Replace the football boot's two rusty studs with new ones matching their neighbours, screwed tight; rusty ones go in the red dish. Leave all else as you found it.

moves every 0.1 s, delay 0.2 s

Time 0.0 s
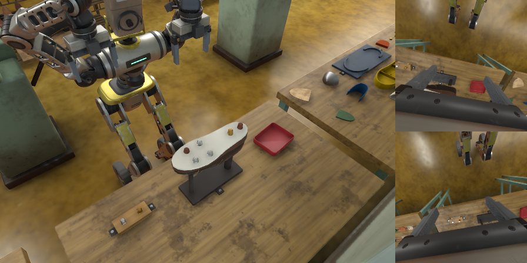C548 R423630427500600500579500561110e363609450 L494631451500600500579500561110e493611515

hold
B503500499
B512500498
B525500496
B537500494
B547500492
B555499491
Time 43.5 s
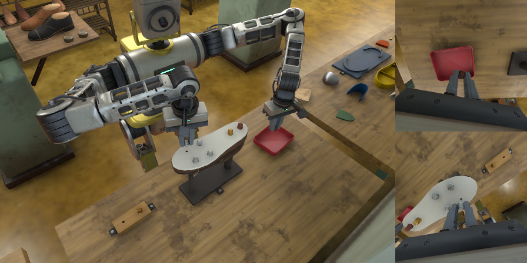C548 R491656378500600500403500477016e422614361 L571694427500600500405500468014e587624496

hold
hold
R500501500500481500500 L500506500
R500502500500461500500 L500513500
R501503500500454500500e503508497 L500520501e503512499
R501502500500454500500 L500524501
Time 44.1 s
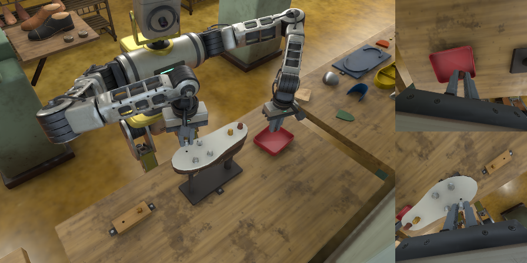C548 R491656378500600500413500451016e423616360 L572697427500600500405500469014e587625495

R500502500500454500500 L500526501
R500503500500456500500 L501525500
R500504500500465500500e502505499 L500520500
R500505500500475500500 L500515500
R500506500500480499500 L500511500
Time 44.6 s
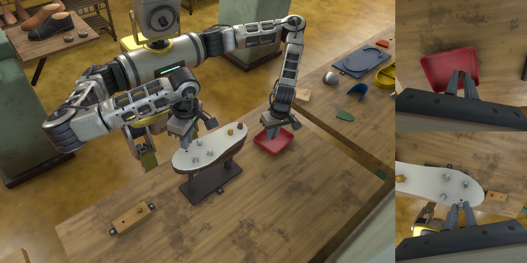C548 R491658378500600500473500404016e424621358 L572710427500600500405500469014e588631493

R500508500500480500500 L500508500
R500508500500480500500 L500504500
R500506500500482500500
R500505500500489500500
R500504500
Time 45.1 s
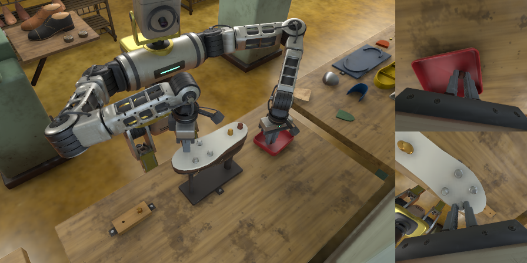C548 R491661378500600500507500400016e425624358 L572713427500600500405500469014e588632493

R500503500
R500503500
R500504500 L500500500
R500503500500504500500
R500503500500522500500e498496501
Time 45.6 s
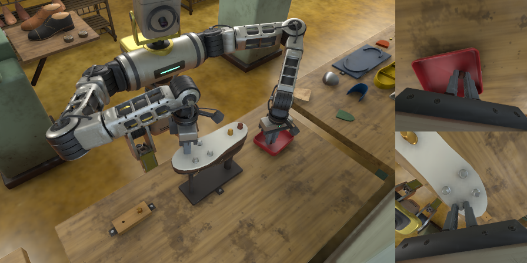C548 R491663378500600500513500401016e425625357 L572713427500600500405500469014e588632493

R500501500500542500500
R500501500500552500500
R501501500500553500500e498491502
R501501500500553500500
R501502500500554500500
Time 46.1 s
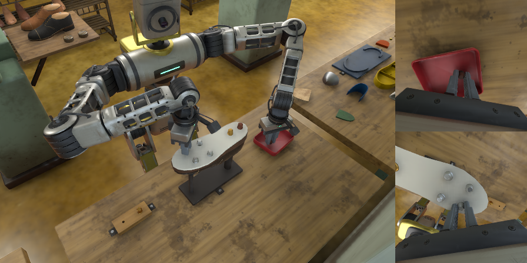C548 R491663378500600500454500411016e423622358 L572713427500600500405500469014e588632493

R501502500500554500500e497492502
R501502500500554500500
R501502500500553500500
R501502500500553499500e497491503
R501502500500554499500
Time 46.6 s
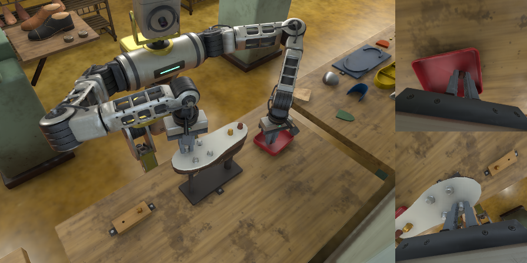C548 R491663378500600500400500501016e422618359 L572713427500600500405500469014e588632493

R501502500500554500500
R501502500500553500500e498489504
R501502500500553499500
R501502500500554500500
R501502500500554500500e498490504
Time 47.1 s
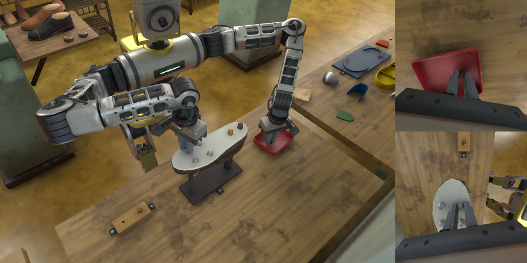C548 R491663378500600500438500578016e421613361 L572713427500600500405500469014e588632493

R501502500500553499500
R501502500500553500500
R501502500500554500500e499489506
R501502500500554500500
R501502500500553500500
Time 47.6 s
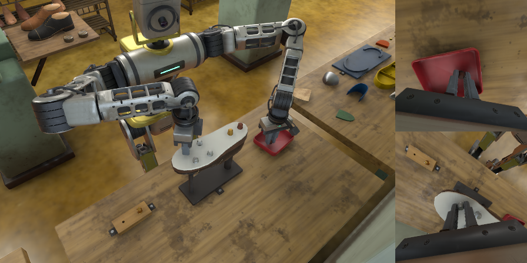C548 R491663378500600500542500591016e421607364 L572713427500600500405500469014e588632493

R501502500500553500500e499487507
R501502500500554500500
R501502500500554500500
R501501500500553500500e501487508
R501500500500553500500
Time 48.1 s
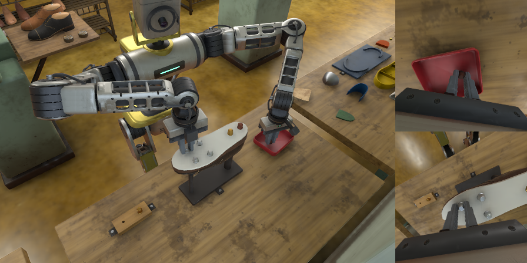C548 R491663378500600500597500524016e420601367 L572713428500600500405500469014e588632493

R501499500500554500500
R501498500500554500500e501484512
R501497500500554500500
R501497500500550500500
R501496500500531500500
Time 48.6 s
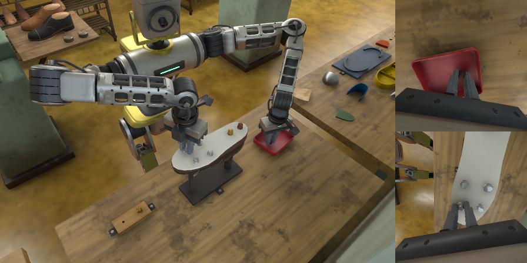C548 R491663378500600500573500432016e421594373 L572713427500600500405500469014e588632493

R501496500500511500500
R501496500500502500500
hold
R500500500
hold
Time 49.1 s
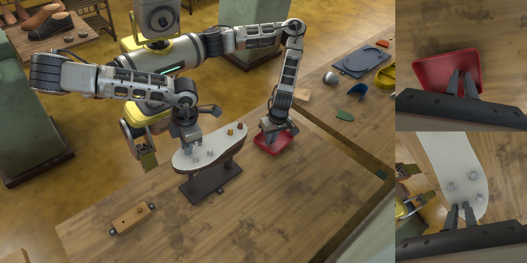C548 R491663378500600500542500409016e421592374 L572713427500600500405500469014e588632493

hold
hold
R500500500500500500510 L500500500500500500512
hold
hold
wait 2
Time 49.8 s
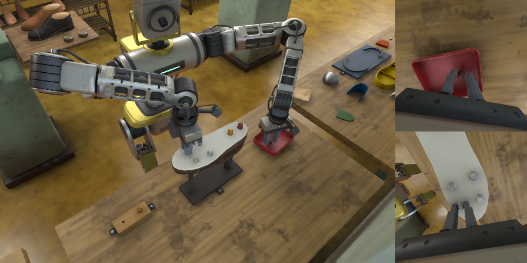C548 R491663378500600500542500409016e421592374 L572713427500600500405500469026e588632493

hold
R500500500500498500500
R500499500500479500500 L500498500
R500497500500456500500 L500494500
R500498500500443500500e498514489 L500488500
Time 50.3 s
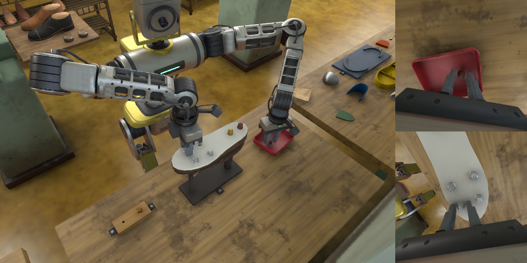C548 R491663378500600500561500421026e421593373 L572713428500600500405500469026e588632493

R500500500500440500500 L500483500500501500500
R500500500500440500500 L500473501500507500500
R500500500500440500500e500513491 L500461500500514500500
R500500500500440500500 L499452500500518500500
R500501500500440500500 L499448500500520500500
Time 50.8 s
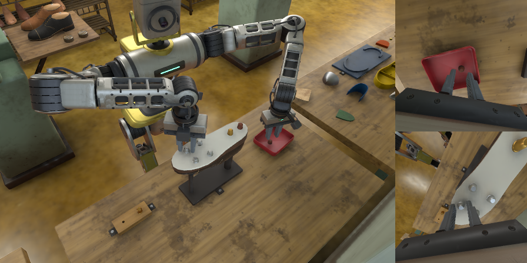C548 R491663378500600500600500508026e420601367 L572700427501600500402500479026e588629496

R500501500500439500500e501513493 L500448500501520500500
R500501500499439500500 L500448500501519500500
R500500500499440500500 L500447500500519500500e495482500
R500500500500440500500 L500447500500520500500e494479498
R500500500500440500500 L500450499501520500500
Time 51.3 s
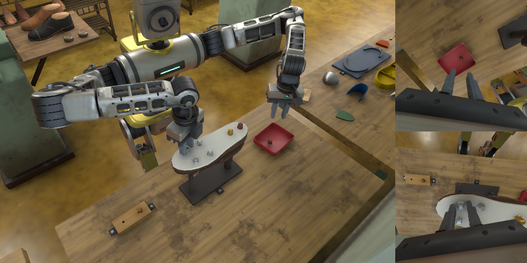C548 R491663378500600500536500593026e421608363 L572672428500600499401501515026e586621499

R500501500500440500500e501511495 L500455500501519500500
R500501500500439500500 L500466500500519500500
R500500500500439500500e503510496 L500478500500519500500
R500500500500440500500 L500489500500513500500
R500501500499440500500
